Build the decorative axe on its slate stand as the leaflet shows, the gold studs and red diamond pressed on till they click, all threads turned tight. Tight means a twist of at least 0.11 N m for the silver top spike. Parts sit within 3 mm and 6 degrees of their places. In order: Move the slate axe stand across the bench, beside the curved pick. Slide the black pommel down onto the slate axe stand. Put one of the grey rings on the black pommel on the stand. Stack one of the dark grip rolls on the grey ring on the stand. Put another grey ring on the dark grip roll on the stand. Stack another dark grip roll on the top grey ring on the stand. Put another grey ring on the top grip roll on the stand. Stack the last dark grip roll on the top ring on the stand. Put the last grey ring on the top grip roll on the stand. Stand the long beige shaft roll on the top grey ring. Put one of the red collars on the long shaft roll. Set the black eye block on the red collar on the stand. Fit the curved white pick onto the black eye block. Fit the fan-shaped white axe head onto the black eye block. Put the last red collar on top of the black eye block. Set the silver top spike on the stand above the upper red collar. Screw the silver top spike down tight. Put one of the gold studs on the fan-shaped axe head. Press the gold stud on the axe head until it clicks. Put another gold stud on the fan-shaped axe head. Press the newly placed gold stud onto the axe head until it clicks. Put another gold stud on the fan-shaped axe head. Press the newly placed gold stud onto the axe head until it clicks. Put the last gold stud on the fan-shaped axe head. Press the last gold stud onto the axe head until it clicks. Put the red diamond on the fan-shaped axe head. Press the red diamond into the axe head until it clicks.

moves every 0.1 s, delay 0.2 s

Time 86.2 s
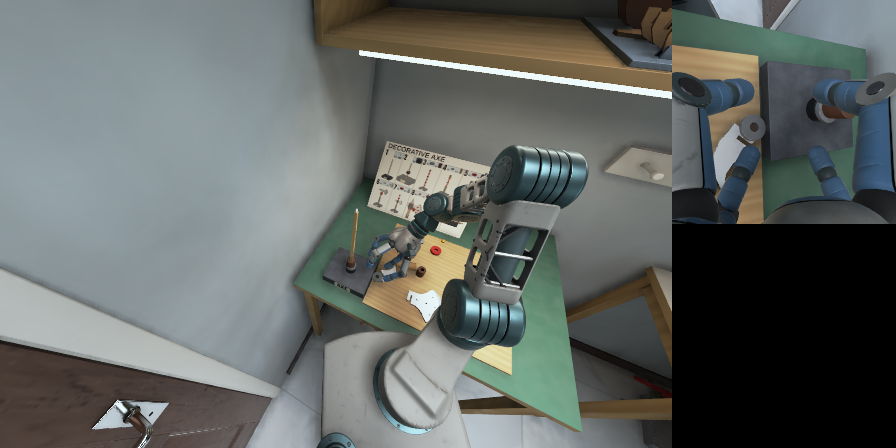C550 R540663344443578476462500592080t500451657i549500658m500549657r451500657e581555321

R491512496
R486517494501500499500
R485518493
R488516494
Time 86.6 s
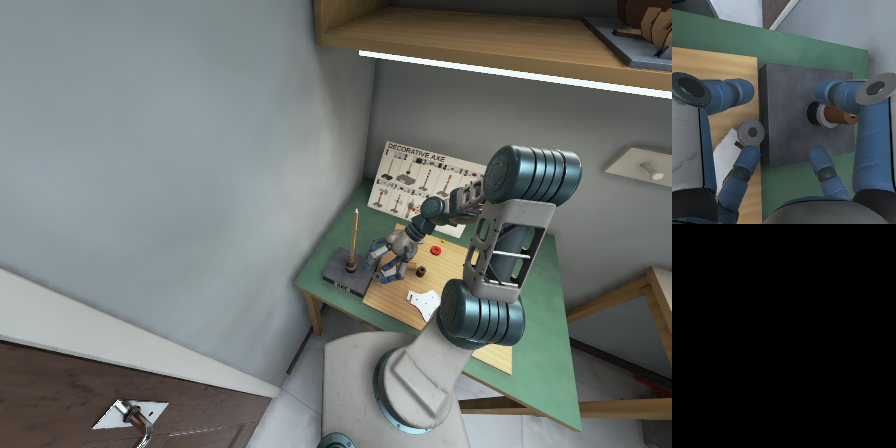C550 R536668342443579476462500592080t500451657i549500658m500549657r451500657e580557324

R493513496
R497510498
R498509499
R499506499
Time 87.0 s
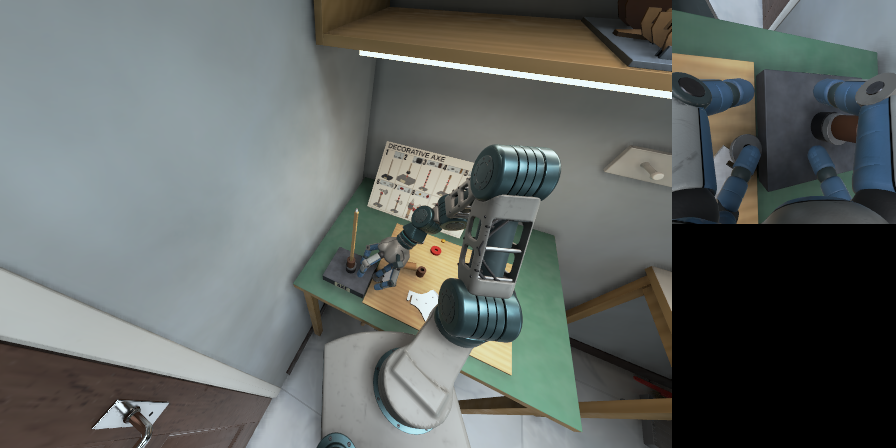C550 R533674341443579477462500592080t500451657i549500658m500549657r451500658e578559328

R500504499
R500503497
R499503494r496500501
R498502492
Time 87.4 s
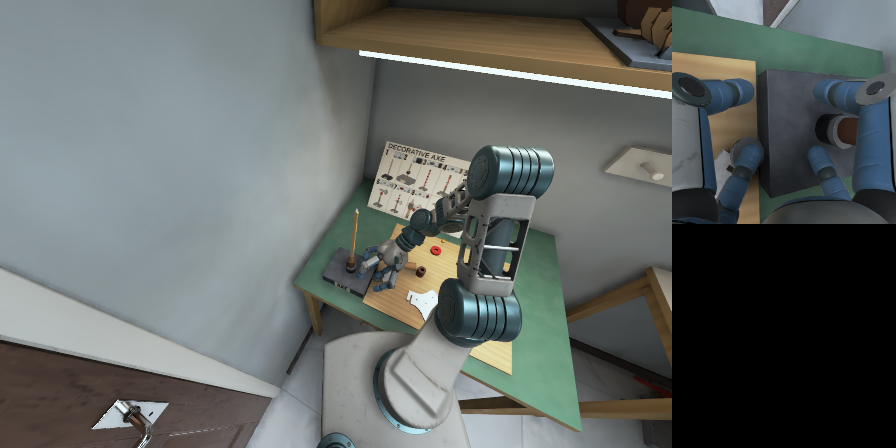C550 R533675340444579477462500592080t500451657i549500658m500549657r454500657e578560330

R498502491r493500501
R498503490
R499503488r492500501
R502502488r491500502e505502493
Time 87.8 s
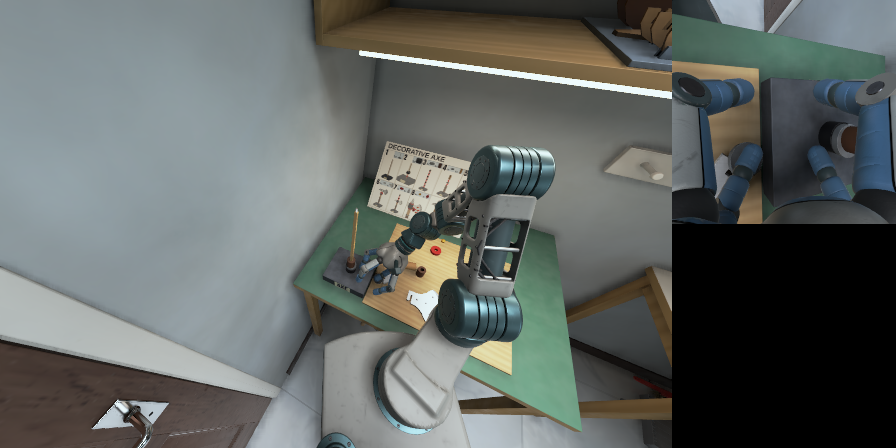C550 R532676337444580477462499592080t500451657i549500658m500549657r455500657e577559329

R504501487r490500502e507502491
R506501487r490500502e507501492
R506501488r494500501e506500494
R506500488r502500499e506499492
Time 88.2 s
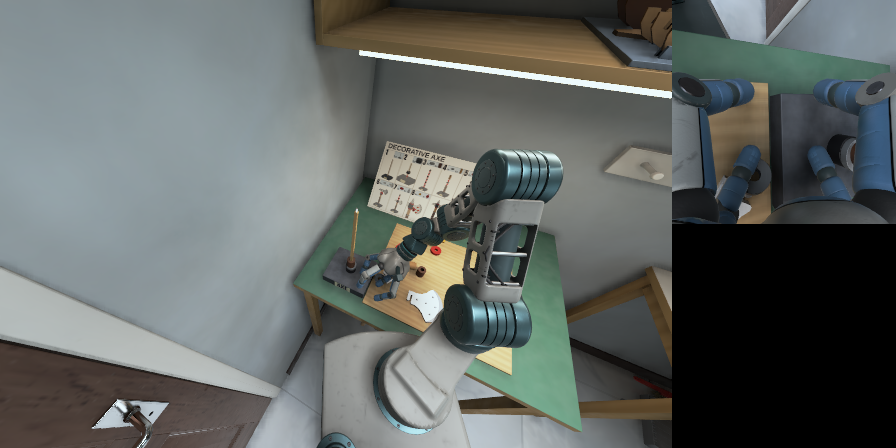C550 R533677332444579477462499592080t500451657i549500658m500549657r447500658e579559326

R506499487r503500499e506499490
R505500489r504500499e506500490
R504500492
R502500496
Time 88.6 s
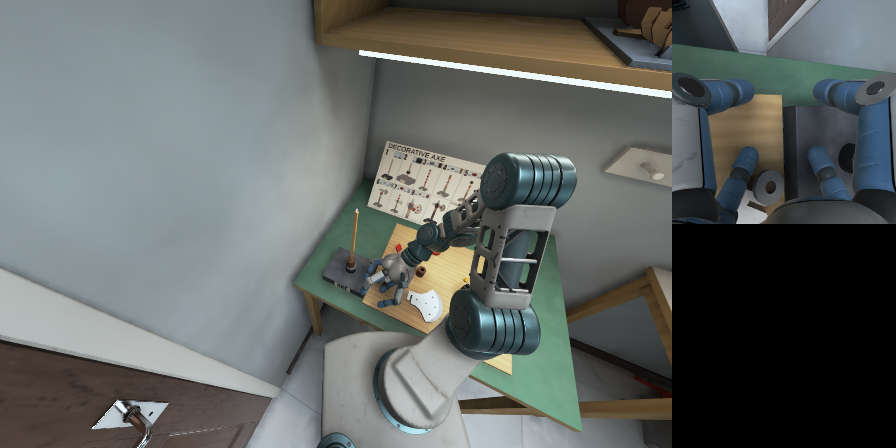C550 R535677327444579477462499592080t500451657i549500658m500549657r449500658e582559322

hold
hold
R500494500500499500500t500495500i506500500m500505500r495500500
R499489501500498499500
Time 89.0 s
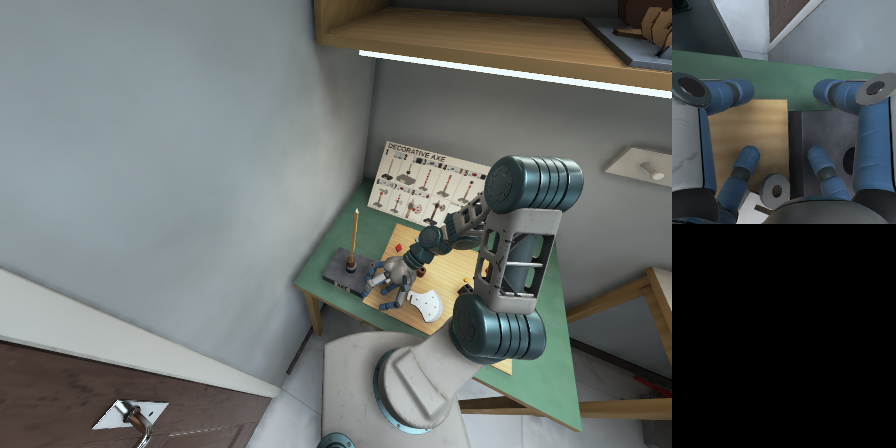C550 R536677326444579477462500592080t500451657i549500658m500549657r450500657e582559321

R499486506501497498500i505500500e497493485
R500486513501497498500r498500500e498496487
R501488522500498499500e499500498
R501492529
